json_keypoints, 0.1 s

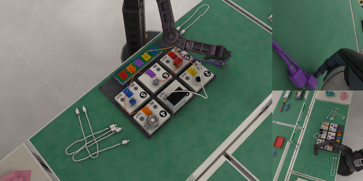R 471 -398 16, 35 -23 -91, 16 97 -18, 14, tips 13 20 104, 13 58 106, 5 36 62, -8 33 55, -18 33 50. Base. Camera 149 -1332 1486, -10 43 -90, 99 12 -5
{"arm": {"points": [428.6, -370.7, 125.1, 467.7, -415.1, 19.3, 473.3, -381.8, 13.0], "thumb": [12.9, 20.2, 104.2], "index": [12.8, 58.0, 105.6], "middle": [5.4, 36.3, 62.4], "ring": [-8.1, 33.4, 55.4], "little": [-18.1, 32.6, 49.9]}, "base": [0.0, 0.0, 0.000]}

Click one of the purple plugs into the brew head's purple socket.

{"arm": {"points": [428.6, -371.2, 124.2, 468.4, -412.5, 17.9, 472.8, -385.8, 12.8], "thumb": [12.9, 24.1, 104.2], "index": [12.8, 52.2, 105.6], "middle": [5.4, 36.3, 62.5], "ring": [-8.2, 34.0, 55.1], "little": [-17.7, 32.9, 49.7]}, "base": [0.1, 0.1, 0.000]}
